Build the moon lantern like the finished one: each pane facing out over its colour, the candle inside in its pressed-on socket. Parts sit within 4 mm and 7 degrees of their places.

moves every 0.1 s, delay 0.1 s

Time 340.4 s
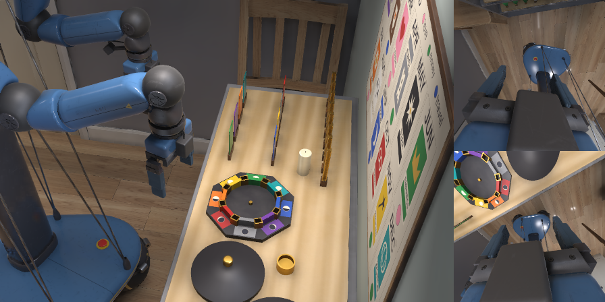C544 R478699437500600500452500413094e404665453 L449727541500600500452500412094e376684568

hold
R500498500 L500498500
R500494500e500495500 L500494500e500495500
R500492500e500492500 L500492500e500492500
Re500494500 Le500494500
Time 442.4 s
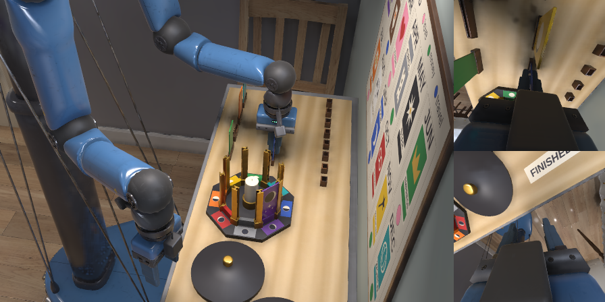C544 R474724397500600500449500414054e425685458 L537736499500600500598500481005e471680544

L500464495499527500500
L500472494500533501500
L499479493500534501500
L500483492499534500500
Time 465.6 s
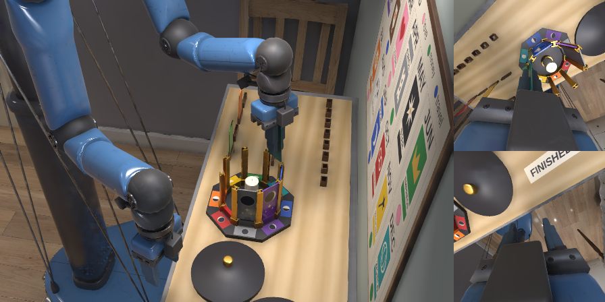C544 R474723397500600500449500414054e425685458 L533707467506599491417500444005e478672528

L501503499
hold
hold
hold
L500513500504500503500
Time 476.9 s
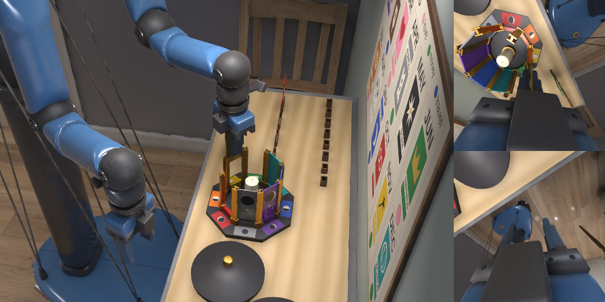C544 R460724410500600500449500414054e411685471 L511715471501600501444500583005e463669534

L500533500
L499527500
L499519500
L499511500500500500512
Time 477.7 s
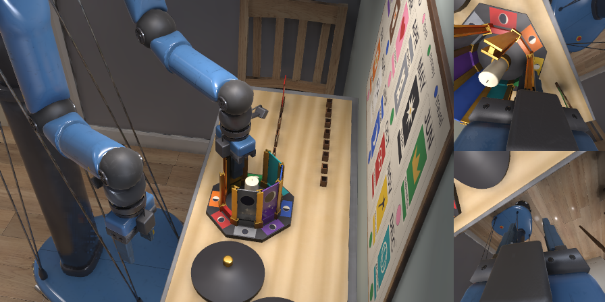C544 R460723410500600500449500414054e411685471 L511732471500600500444500583011e463670535

hold
hold
hold
hold
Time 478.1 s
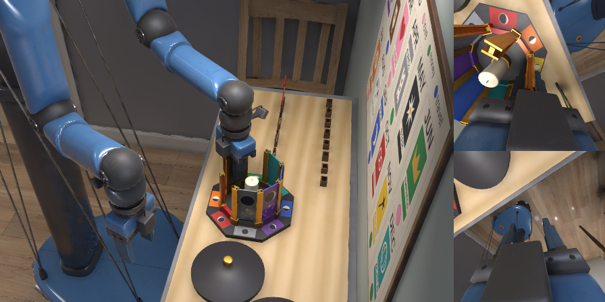C544 R460724410500600500449500414054e411685471 L511732471500600500444500583017e463670535

L500481500
L500461500
L501450501
L502447504500499500500
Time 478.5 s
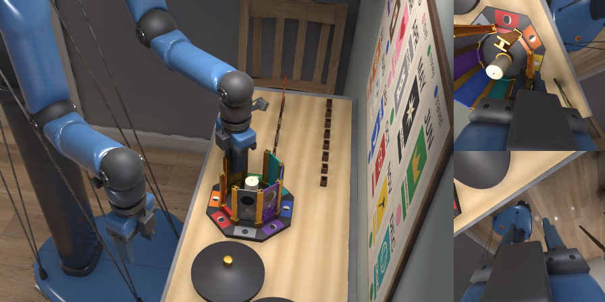C544 R460724410500600500449500414054e411685471 L511724471500600500444500583017e463670535

L509456517499495499500
L515471531498490498500
L515490544497484497500
L513504552497480497500
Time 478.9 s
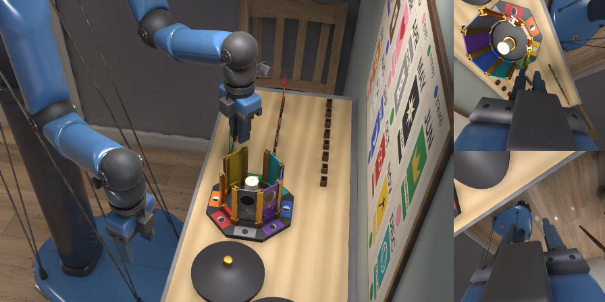C544 R460724410500600500449500414054e411685471 L515705478502600498438503578017e464671538

L508510555497479498500
L503509555498479498500
L500509555499479499500
L498510554499479500500
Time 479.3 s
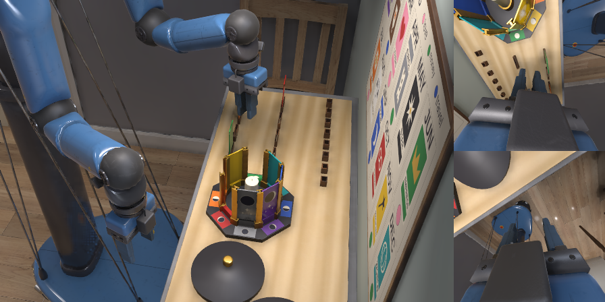C544 R460723411500600500449500414054e411685471 L519708501507600494417509555017e458679553

L497510555500480500500
L496510555500481501500
L495510554501486502500
L495511549502491502500
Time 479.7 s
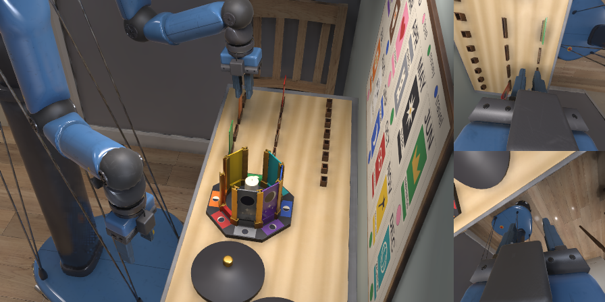C544 R460724410500600500449500414054e411685471 L517712525508600495404509527017e448683566

L496514533502496503500
L497517516502499504500
L499512505502500503500
hold
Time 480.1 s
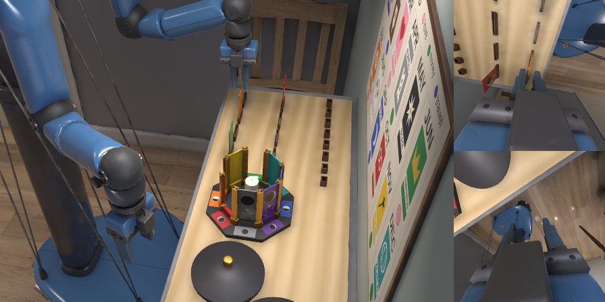C544 R460723411500600500449500414054e411685471 L515719541503600498402504519017e443684571

hold
hold
L501519500501500502500
L501539500502500503500
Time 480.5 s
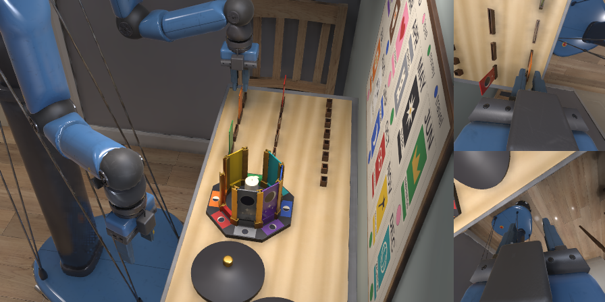C544 R460724410500600500449500414054e411685471 L516719541503600499402503519017e443684571

L500544500
L500538500
L500524500500500500500
L500511500500500500482
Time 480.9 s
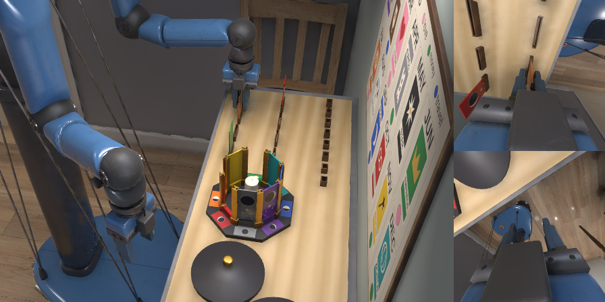C544 R460724410500600500449500414054e411685471 L516737541500600500402500519017e442684571

L500504500
hold
hold
L500499500
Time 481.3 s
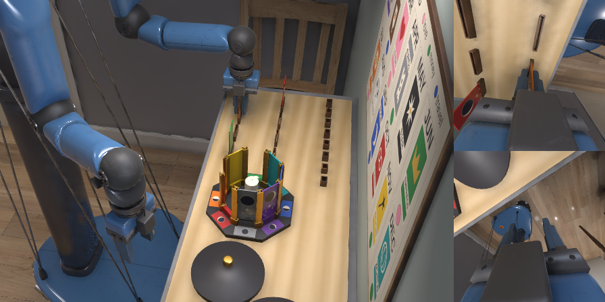C544 R460723410500600500449500414054e411685471 L516740541500600501402500519006e442684571

hold
L500496500
L500478499
L500458496
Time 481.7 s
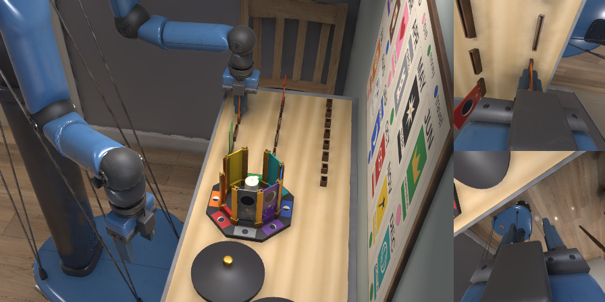C544 R460724410500600500449500414054e411685471 L516739541500600501402500519005e442684571

L499447485498500498500
L497447472496500496500
L495457456494500495500
L493470443494500496500
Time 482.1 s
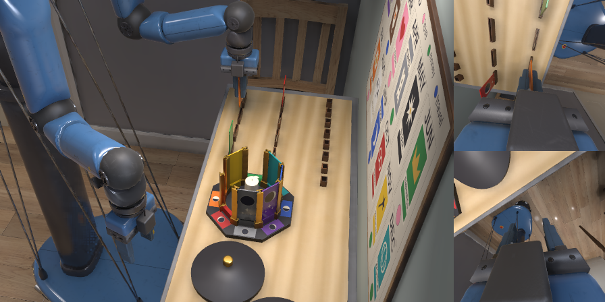C544 R460723411500600500449500414054e411685471 L515719534504600498402504519005e445684569

L492479437494500498500
L491483436494501500500
L490486435495501502500
L490489435497500504500
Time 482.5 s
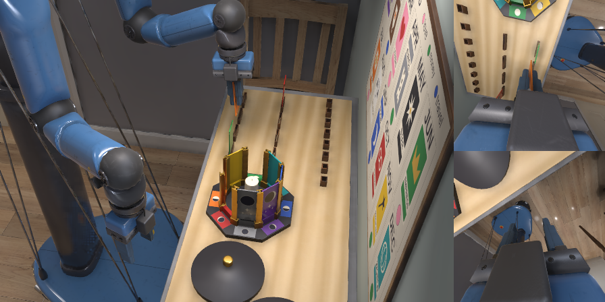C544 R460724410500600500449500414054e411685471 L511707505507599488402509519005e452681557

L489491435500500505500
L489492435502500505500
L490493438502500504500
L491496443501500503500
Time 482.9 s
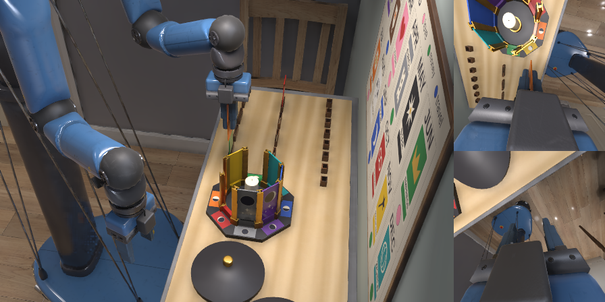C544 R460723411500600500449500414054e411685471 L507704480501599489402503518005e459675544

L493502458500500502500
L495506474
L498505489
L500501498
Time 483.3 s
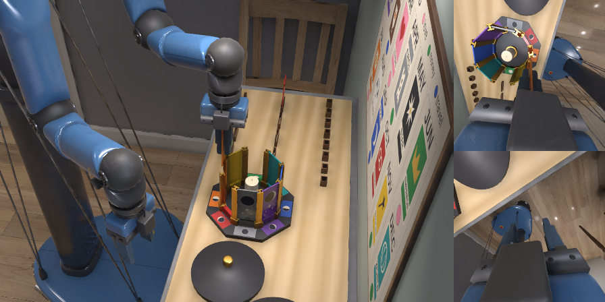C544 R460724410500600500449500414054e411685471 L504705461498600491402500519005e462668531

hold
L500500500
hold
hold
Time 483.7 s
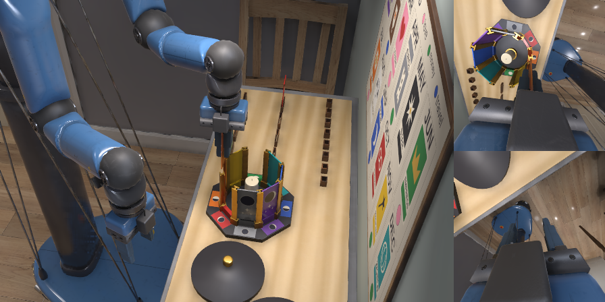C544 R460723411500600500449500414054e411685471 L504705461498599490402500518005e462668531

hold
hold
hold
L500501500
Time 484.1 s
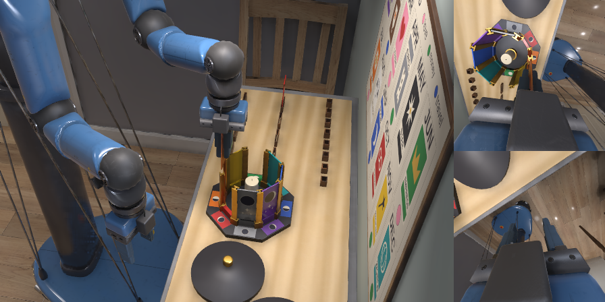C544 R460724410500600500449500414054e411685471 L504705461498600490402500519005e462668531

L499502500
L499503501
L500504501
L501505502
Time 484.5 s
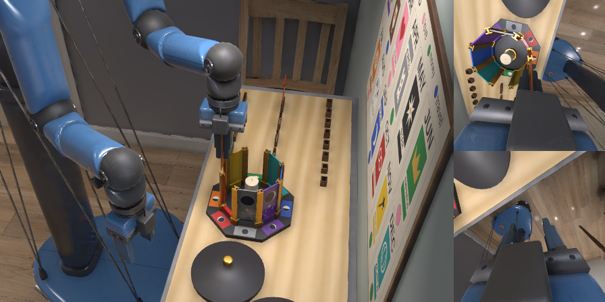C544 R460724410500600500449500414054e411685471 L504706461498600490402500519005e462668531

L500505502501501500500
L500505500
L500503499501500500500
hold
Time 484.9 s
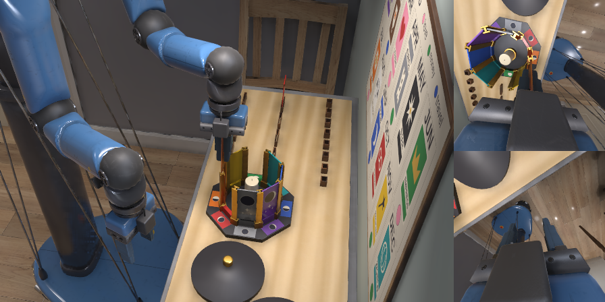C544 R460723410500600500449500414054e411685471 L504708461498600491402500519005e462668531

hold
L499513499505500499500
L499527498508500498500
L500535498506500499500
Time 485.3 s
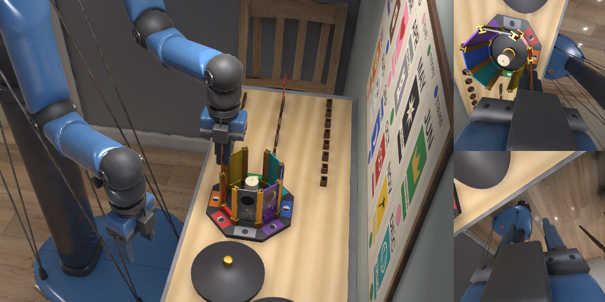C544 R460723411500600500449500414054e411685471 L504713461499600497402500519005e462667530

L500537499
L500533500
L500527501
L500518501
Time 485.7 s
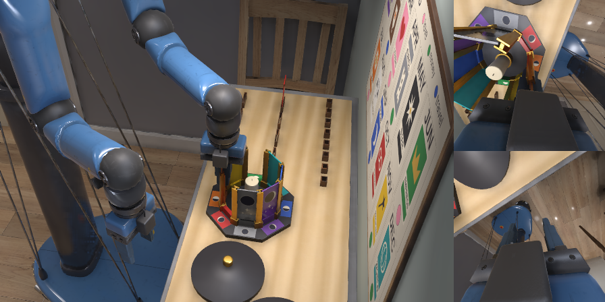C544 R460724410500600500449500414054e411685471 L504728460499600501402499519005e462666528

L500510500500500499512
L500504500
hold
L500499500
